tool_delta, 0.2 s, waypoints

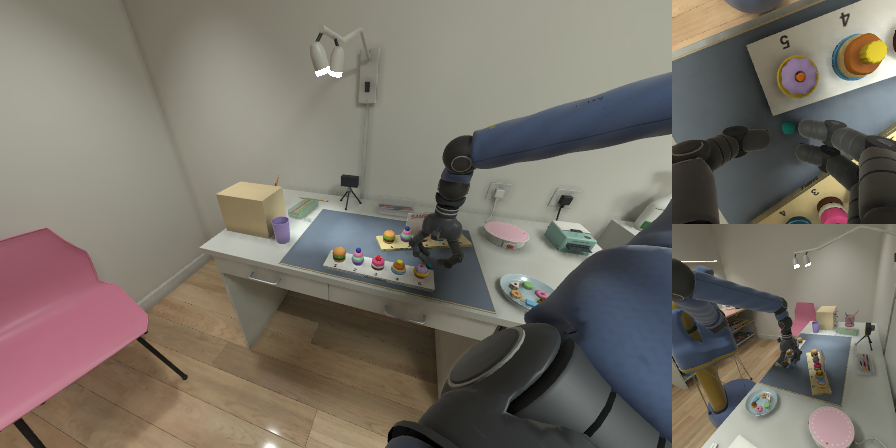R 319 494 576, 0 100 0, -76 0 65, 28, tips 0 -26 158, 15 25 160, -15 25 160. Base. Head -37 31. Camera 535, 0 52 86, 100 0 0

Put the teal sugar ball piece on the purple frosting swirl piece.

R500500512500500499501t500500499i500500499m500500500 B500500500 E501501
